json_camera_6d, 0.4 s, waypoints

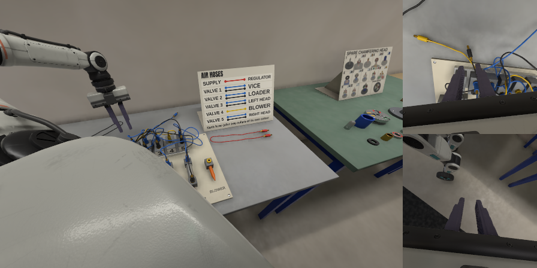R 468 410 34, -24 49 84, 71 -50 50, 27. L -337 -28 594, 9 82 56, 85 -36 38, 27. Base. Head 45 45. Camera 509, 0 -71 -71
{"right": {"position": [0.468, 0.410, 0.034], "rotation": [-0.667, -0.709, 0.229, 0.706, -0.504, 0.498], "gripper": 0.027}, "left": {"position": [-0.337, -0.028, 0.594], "rotation": [-0.515, -0.445, 0.733, 0.852, -0.357, 0.382], "gripper": 0.027}, "base": [0.000, 0.000, 0.000], "head": [0.785, 0.787]}

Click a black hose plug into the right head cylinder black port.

{"right": {"position": [0.468, 0.410, 0.035], "rotation": [-0.667, -0.709, 0.228, 0.706, -0.504, 0.498], "gripper": 0.027}, "left": {"position": [-0.348, -0.021, 0.618], "rotation": [-0.517, -0.735, 0.439, 0.848, -0.369, 0.381], "gripper": 0.027}, "base": [0.000, 0.000, 0.000], "head": [0.777, 0.785]}
